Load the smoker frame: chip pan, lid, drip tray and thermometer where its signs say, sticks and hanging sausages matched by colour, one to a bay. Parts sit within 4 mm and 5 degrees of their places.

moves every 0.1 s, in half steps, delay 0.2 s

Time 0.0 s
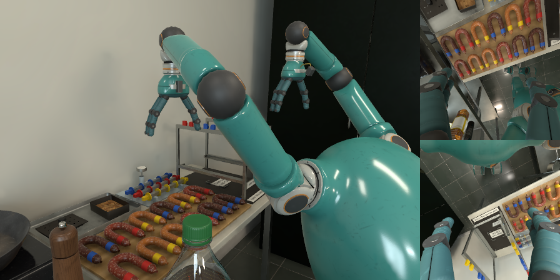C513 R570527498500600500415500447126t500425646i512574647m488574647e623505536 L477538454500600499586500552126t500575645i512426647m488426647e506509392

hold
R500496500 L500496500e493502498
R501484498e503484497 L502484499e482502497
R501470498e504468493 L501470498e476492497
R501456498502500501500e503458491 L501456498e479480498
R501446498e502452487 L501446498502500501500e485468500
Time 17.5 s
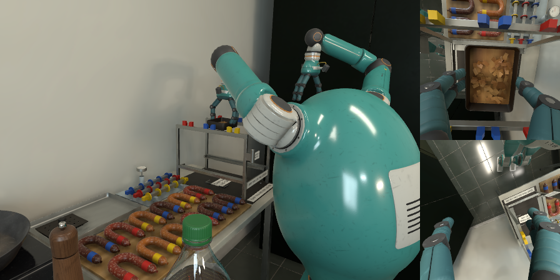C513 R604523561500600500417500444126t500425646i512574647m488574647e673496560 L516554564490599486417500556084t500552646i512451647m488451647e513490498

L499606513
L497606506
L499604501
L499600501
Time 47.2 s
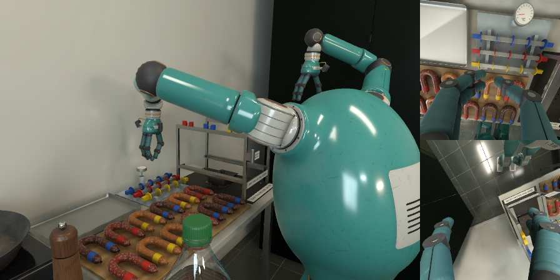C513 R604523561500600500417500444126t500425646i512574647m488574647e673496559 L445581520498600497553503585014t500516645i512485646m488485647e463504451

L425570463
L433564467
L447548475
L467530485
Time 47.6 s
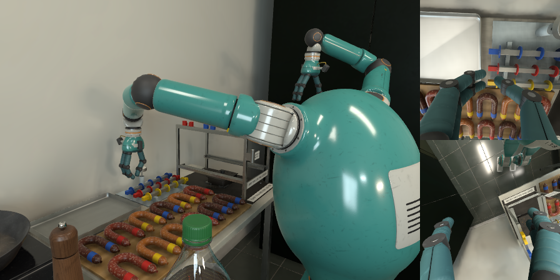C513 R604523561500600500417500444126t500425646i512574647m488574647e673496560 L429597512499600498557502582014t500516645i512485646m488485647e460513449

L486514495
hold
hold
hold
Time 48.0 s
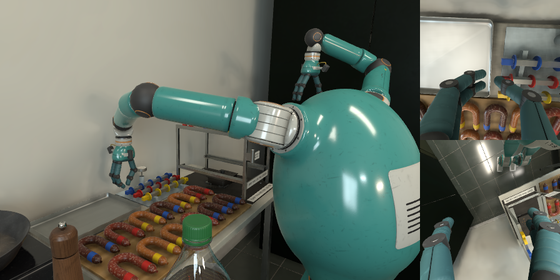C513 R604523561500600500417500444126t500425646i512574647m488574647e673496560 L423603509499600498557502582014t500516645i512485646m488485647e459518449

hold
L500512500
L499526501
L499548501
L497560503
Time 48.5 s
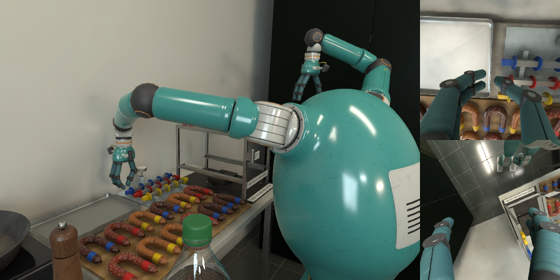C513 R604523561500600500417500444126t500425646i512574647m488574647e673496560 L423604509499600498557502582014t500516645i512485646m488485647e459519449

L499560501
L500550500
L501534501
L500520500
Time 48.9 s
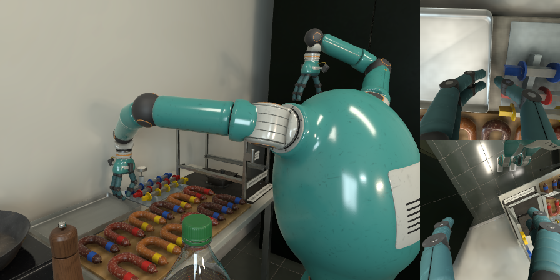C513 R604523561500600500417500444126t500425646i512574647m488574647e673496560 L422616509499600498556502583014t500516645i512485646m488485647e459525452

hold
hold
hold
hold
hold
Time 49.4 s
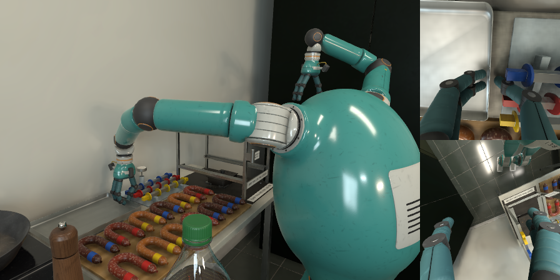C513 R604523561500600500417500444126t500425646i512574647m488574647e673496560 L422620509499600498556502583014t500516645i512485646m488486646e459528453

Lt500495500i500504500m500504500
hold
Li500504500
L501504501t500495500i500504500m500504500
Lt500495500i500504500m500504500
Li500504500
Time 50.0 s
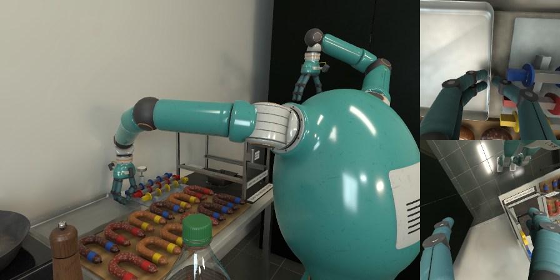C513 R604523561500600500417500444126t500425646i512574647m488574647e673496560 L422620509498600498556503583006t500512645i512488646m488488646e459528453

L501504501500500497500t500501500i500504500m500504500
Lt500494497i500504498m500504498
Lt500481490i500513494m500513494
Lt500470481i500521488m500521488
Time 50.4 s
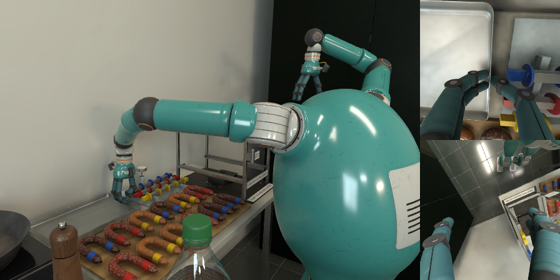C513 R604523561500600500417500444126t500425646i512574647m488574647e673496560 L422620509499600498556502583001t500509646i512491647m488491646e459529454

L501502501499500501500t500469479i500523487m500523487
L501498501493500504500i500524487
L503492503486500509500
L502484504479500516500
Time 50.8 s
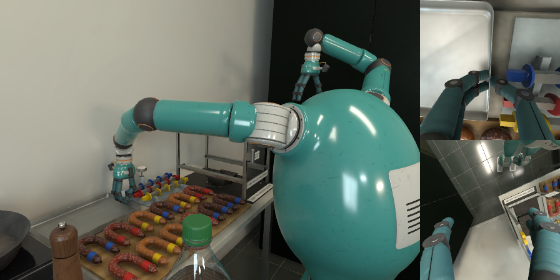C513 R604523561500600500417500444126t500425646i512574647m488574647e673496560 L422620509499600497556503583000t500506644i512492645m488492645e459529454

L503476506472498521500t500471480m500523487
L503472506468498522500e526484560
L502470507468500522500e530488561
L502470507468500522500
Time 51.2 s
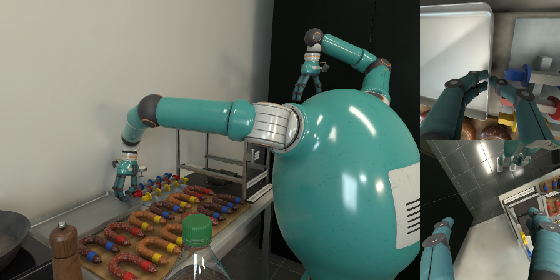C513 R604523561500600500417500444126t500425646i512574647m488574647e673496560 L423617509489598482555521581000t500505644i512492646m488492646e461527461

L503468506468500522500t500473482i500526485m500526485
L504472504468500522500
L507464504469500521500t500474484i500528484
L511452502475500518500t500475484i500529483m500529483
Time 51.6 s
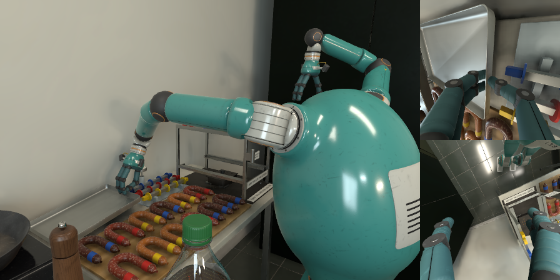C513 R604523561500600500417500444126t500425646i512574647m488574647e673496560 L423611510474588460549548573000t500504643i512490647m488490647e468525474

L527434501482498513500
L550420500
L565416498494504503500
L575420499496512502500
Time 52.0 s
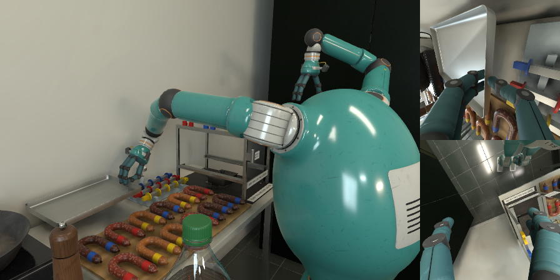C513 R604523561500600500417500444126t500425646i512574647m488574647e673496560 L425601510464576446543565563000t500504643i512490647m488489647e472522480

L584426502497520500500
L589428502497528500500t500476485i500529482m500530482
L591430503497532500500e521426478
L592432504499532501500
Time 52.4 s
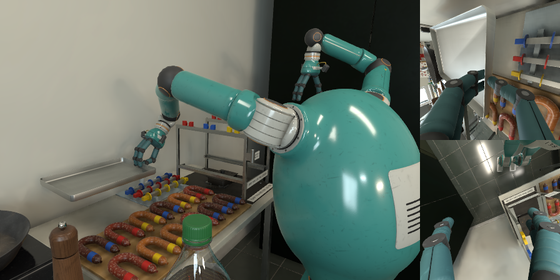C513 R604523561500600500417500444126t500425646i512574647m488574647e673496560 L441583510458575449547566559000t500504643i512489648m488489647e473505474

L592434504499534501500
L592438504496534502500
L592434507496532502500
L594434511496534502500t500477486i500530481
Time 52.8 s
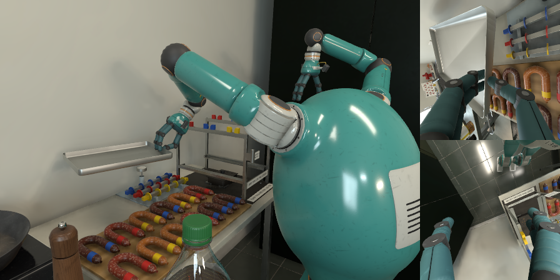C513 R604523561500600500417500444126t500425646i512574647m488574647e673495559 L460568511447575462561566545000t500504643i512490647m488489647e477490469

L594436514499536501500e542452502
L594438517499536501500e545454504
L593440521497536503500e546462510
L591444526497536503500e550462511
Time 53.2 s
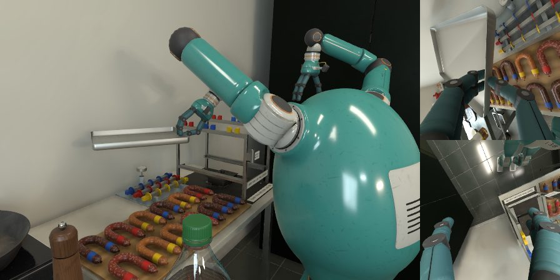C513 R604523561500600500417500444126t500425646i512574647m488574647e673496560 L480554514438575477570566527000t500504643i512490647m488489647e484479467

L593452530500536503500e554468518
L596460533500538503500t500477487m500530481e551472518
L596468535500538503500e554478524
L596476538500538503500e556484528
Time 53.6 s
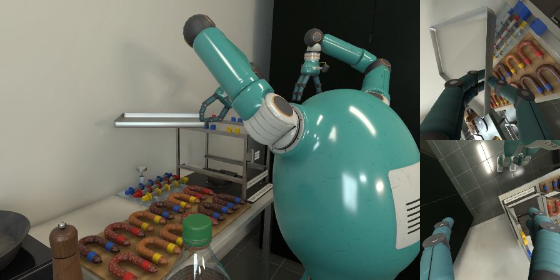C513 R604523561500600500417500444126t500425646i512574647m488574647e673496560 L500542520434575495575566506000t500504643i512490647m488489647e494471469

L593484541500538503500e555490530
L592488543500538503500e553492528
L590496541500538503500t500478488e555496530
L587502538500538503500
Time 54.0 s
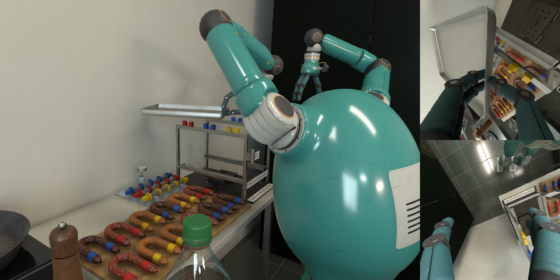C513 R604523561500600500417500444126t500425646i512574647m488574647e673496560 L521537528435575514573566485000t500504643i512490647m488490647e505468475

L583514537500536503500
L576524536502534504500i500531480m500531480
L562530528503524503500
L542528517
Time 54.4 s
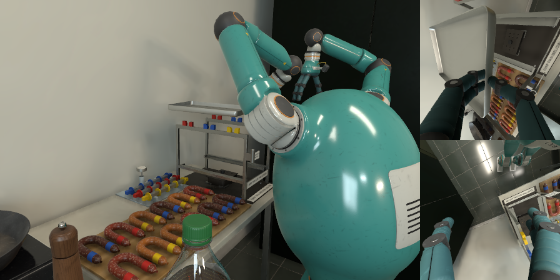C513 R604523561500600500417500444126t500425646i512574647m488574647e673496560 L540538537441575531566566465000t500504643i512490647m488490647e516468481

L521520509501502501500
L507508504
hold
L499498499503500503500t500479489
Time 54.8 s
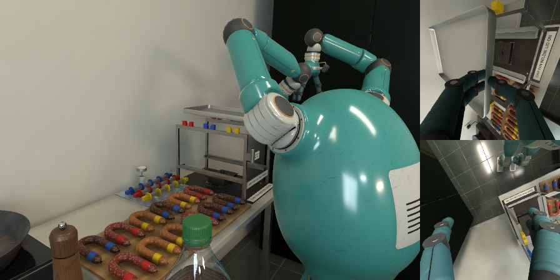C513 R604523561500600500417500444126t500425646i512574647m488574647e673496560 L550544542445575538562566458000t500505643i512490647m488490647e522471487

hold
L500498500
hold
L500498500502500504500
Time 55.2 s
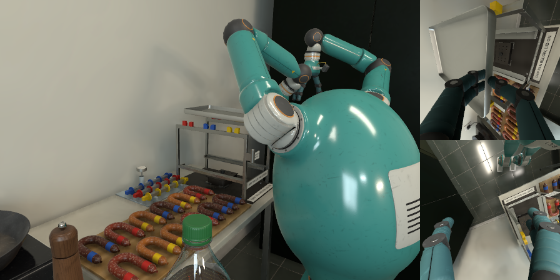C513 R604523561500600500417500444126t500425646i512574647m488574647e673496560 L550544542445575538562567458000t500505643i512490647m488490647e522471487

hold
hold
L499504501501500499500t500480490i500531479m500531479
L497516503500500494500
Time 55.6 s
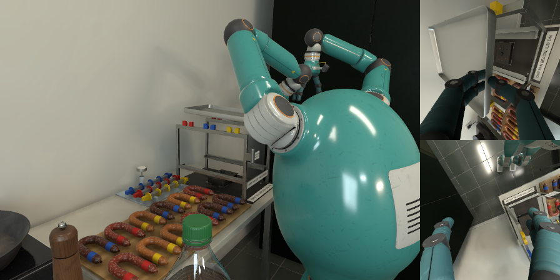C513 R604523561500600500417500444126t500425646i512574647m488574647e673496560 L550544542445574538561567458000t500505643i512490647m488490647e522471487

L497544503e498516514
L499570501e504526525
L501588501e514536535
L501592501e517540538
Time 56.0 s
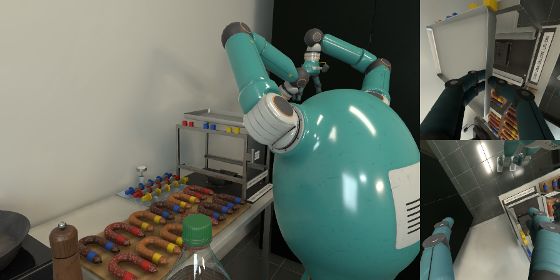C513 R604523561500600500417500444126t500425646i512574647m488574647e673496560 L550551543447576537563564457000t500505643i512490647m488490647e521474489

L500596500e518544536
L500596500e518548536
L500596500e519556538
L501590501e521554533
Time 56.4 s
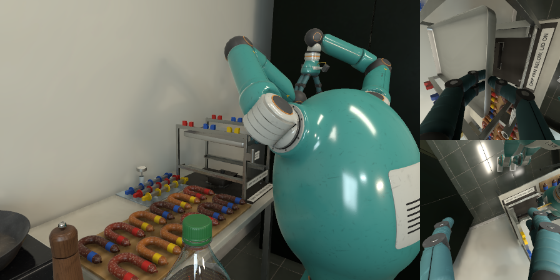C513 R604524561500600500417500444126t500425646i512574647m488574647e673495559 L550572543447577537564564457000t500505643i512490647m488490647e523483497

L500586500e519552529
L500574500i500531479m500532479e516546524
L500550500e513532515
L501528499e509518508
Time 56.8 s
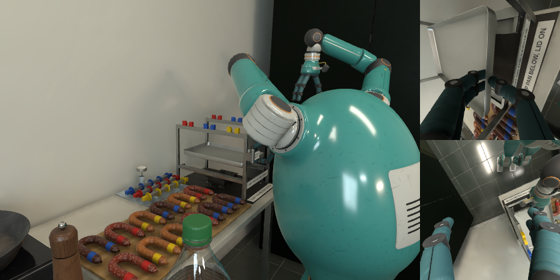C513 R604523561500600500417500444126t500425646i512574647m488574647e673496560 L550591543447577536564564457000t500505643i512490647m488490647e527495504

L500508500e503506503
Le503498500
hold
hold
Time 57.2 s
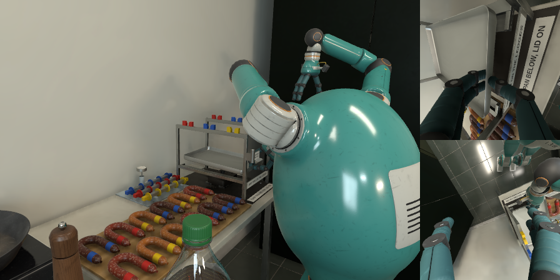C513 R604523561500600500417500444126t500425646i512574647m488574647e673495559 L550597543447577537564564457000t500505644i512490647m488490647e528500507

hold
L500502500500500500500
L500506500497500497500i500532478m500532478
L499516501497500497500
L499524501
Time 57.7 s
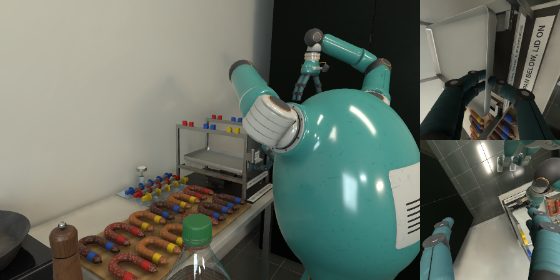C513 R604523561500600500417500444126t500425646i512574647m488574647e673496560 L550597543448577536564564457000t500505644i512490647m488490647e528501507

L500522500501500501500
L500514500
hold
hold
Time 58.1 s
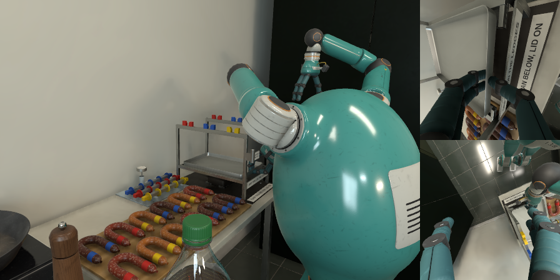C513 R604523561500600500417500444126t500425646i512574647m488574647e673496560 L550601543450579535566561456000t500505644i512491647m488490647e527504508

hold
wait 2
L500502500500500500500t500490495i500518490m500518490
Lt500500501i500501500m500501500
Lt500502500i500499500m500499500
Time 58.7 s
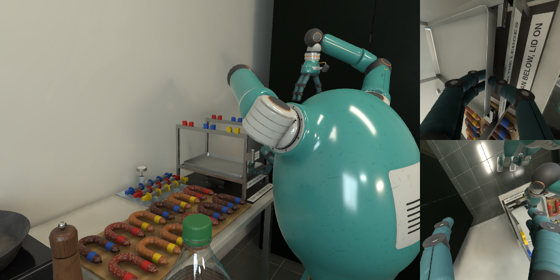C513 R604523561500600500417500444126t500425646i512574647m488574647e673496560 L550602543450579535566561456000t500505643i512490647m488490647e527504508

Lt500503500i500498500m500498500
Lt500505500i500497499m500497499
Lt500506501i500497499m500497499
Lt500508502
